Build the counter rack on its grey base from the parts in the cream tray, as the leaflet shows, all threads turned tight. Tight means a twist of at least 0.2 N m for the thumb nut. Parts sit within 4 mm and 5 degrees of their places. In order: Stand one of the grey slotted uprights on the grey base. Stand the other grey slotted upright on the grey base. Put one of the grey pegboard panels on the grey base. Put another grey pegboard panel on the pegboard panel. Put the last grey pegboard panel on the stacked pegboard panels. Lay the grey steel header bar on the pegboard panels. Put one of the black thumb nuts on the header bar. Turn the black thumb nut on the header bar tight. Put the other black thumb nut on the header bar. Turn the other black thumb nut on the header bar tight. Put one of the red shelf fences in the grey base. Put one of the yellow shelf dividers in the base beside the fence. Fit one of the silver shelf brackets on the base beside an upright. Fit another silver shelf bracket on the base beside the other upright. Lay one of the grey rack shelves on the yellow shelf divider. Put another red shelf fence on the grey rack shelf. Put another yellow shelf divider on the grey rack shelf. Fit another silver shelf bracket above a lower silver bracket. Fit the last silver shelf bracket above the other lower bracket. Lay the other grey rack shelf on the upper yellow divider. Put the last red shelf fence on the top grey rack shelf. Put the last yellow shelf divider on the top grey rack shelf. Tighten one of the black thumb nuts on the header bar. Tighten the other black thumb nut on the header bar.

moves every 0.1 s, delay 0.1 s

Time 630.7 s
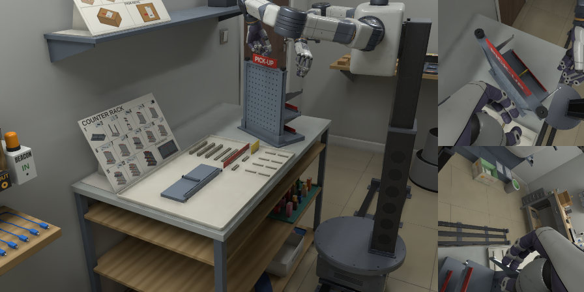C524 R593619735472595489531498405013t515532624i523561625m506561625r490540566l478539559e634564832 L552591702551579465525448418009t516462621i523437624m506438623r490460563l479460557e562549625

R503477536504513496500 L490546465508508507500t499511503e517523463
R503477537504513497500 L490546465508508507500i500499501l500500501
R503477538504513497500 L490546464508508507500
R503477539503513497500e535487512 L490546464507508507500
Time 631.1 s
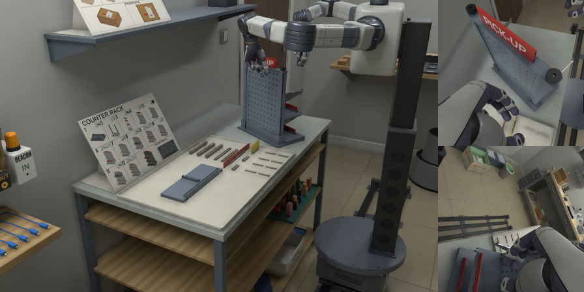C524 R595610749475597498513502401013t515532624i523561625m506561625r490540566l478539559e646558839 L547610689540586469520459411026t515474624i524432625m506433625r490460566l478461559e568558611

R503478540502513497500e536489511 L490546464507508507500
R504478541502513498500 L490546465507508506500
R505478541502513498500 L490547465508509506500
R505479541502513499500 L490547465508509507500
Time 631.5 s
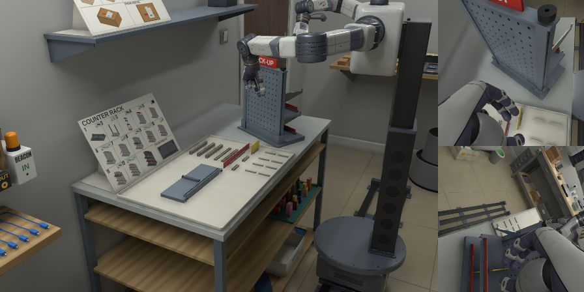C524 R596601766479598505496504400013t515532624i523561625m506561625r490540566l478539559e661554843 L543629675529592474512470406026t515474624i524433626m506433625r490460566l478461560e576566600

R505480542501513499500 L490547464508509507500
R506480543500513500500 L490547464508509507500
R508480543500514500500 L490547464508509506500
R509481543500514500500e536503501 L490546464508509507500
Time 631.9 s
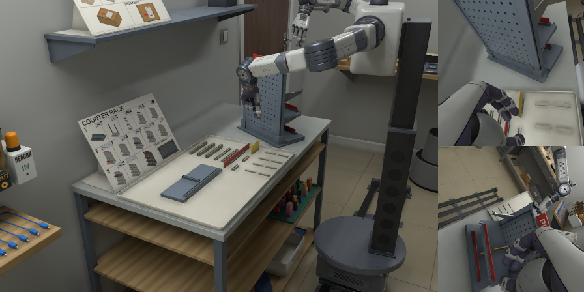C524 R599593782481598509478505403013t515532624i523561625m506561625r490540566l478539559e676554846 L539648661518597482503481402026t515474624i524433626m506433625r490460566l478461560e583571594

R509482542499513500500e534502500 L490546464508509507500e503508497
R510483543498513500500 L490547464508509507500
R511484542498513500500 L490547464508509506500
R511485540498512501500 L491545466507509506500
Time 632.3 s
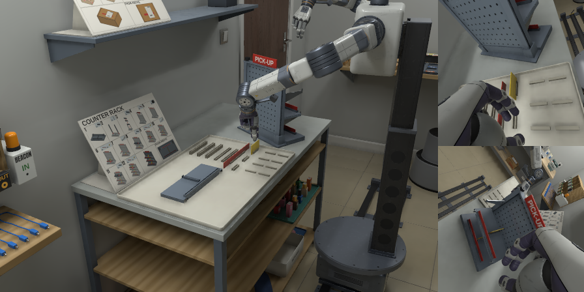C524 R603586799482598511460503408013t515532624i523561625m506561625r490540566l478539559e690556846 L534666647508599491492492401026t515474624i524433626m506433625r490460566l478461560e585575592

R511487536498511501500 L492540470507509506500
R509491528498509501500 L494531476505507505500
R507494519499506500500 L496521485504505503500
R503497510499503500500 L497511492
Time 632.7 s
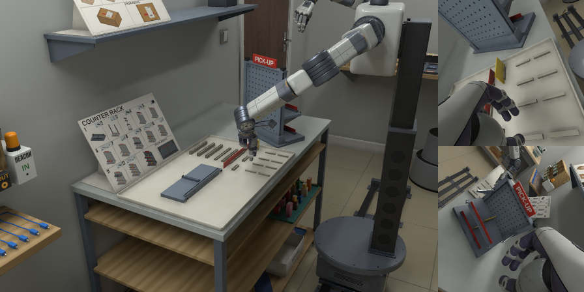C524 R607582812482598510448499415013t515532624i523561625m506561625r490540566l478539559e700560845 L531681636501600499482499402026t515474624i524433626m506433625r490460566l478461560e584582595

R501499504
hold
hold
B501501499
B501506496
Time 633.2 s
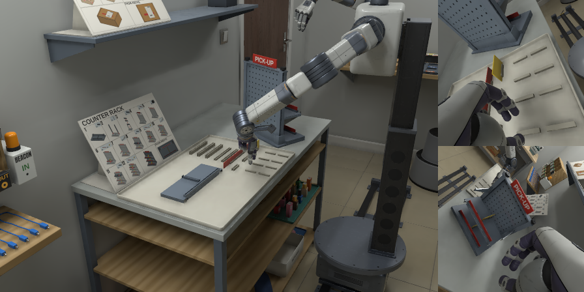C524 R608581814483598510446499416013t515532624i523561625m506561625r490540566l478539559e701560844 L531683635501600500481500402026t515474624i524433626m506433625r490460566l478461560e583584596

B501516491
B503528485
L499502497 B505539480
B505548475
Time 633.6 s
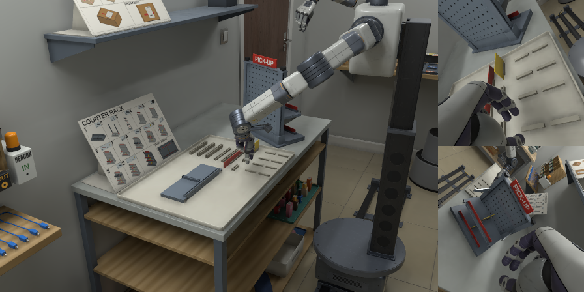C524 R608581810483598510444498417013t515532624i523561625m506561625r490540566l478539559e702560834 L525682633500600500478500403026t515474624i524433626m506433625r490460566l478461560e573584591

B504555470
B504561467
L501499500500500501500 B503566464
B500568464
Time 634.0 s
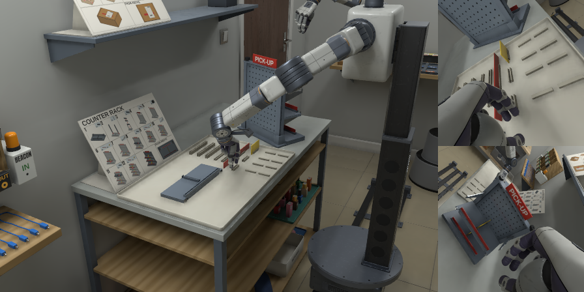C524 R606581796484598511438499422013t515532624i523561625m506561625r490540566l478539559e702560816 L510683626501600500470500405026t515474624i524433626m506433625r490460566l478461560e557584582

B499567464
B498566464
B495562466
B494556469
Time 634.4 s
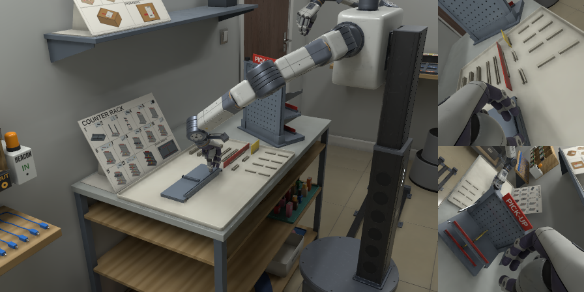C524 R604581776485598513429499429013t515532624i523561625m506561625r490540566l478539559e703560785 L490683617500600500460500408026t515474624i524433626m506433625r490460566l478461560e533584568

B494549473
B494541478
B495531483
B497520489
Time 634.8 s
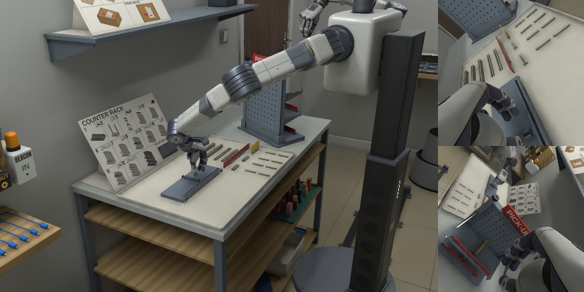C524 R604581759486598515424499435013t515532624i523561625m506561625r490540566l478539559e703560761 L477683611500600500453500412026t515474624i524433626m506433625r490460566l478461560e516584559

B498509495
hold
hold
hold
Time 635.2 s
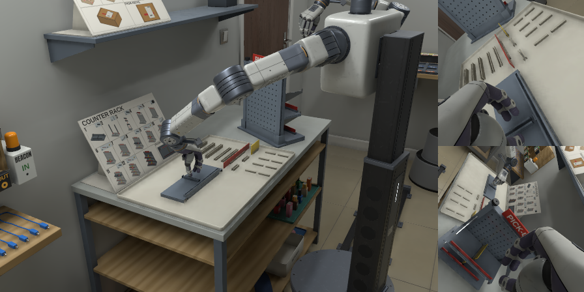C524 R603581755487598515423499437013t515532624i523561625m506561625r490540566l478539559e702560755 L474683610500600500451500413026t515474624i524433626m506433625r490460566l478461560e512584556

hold
hold
hold
hold
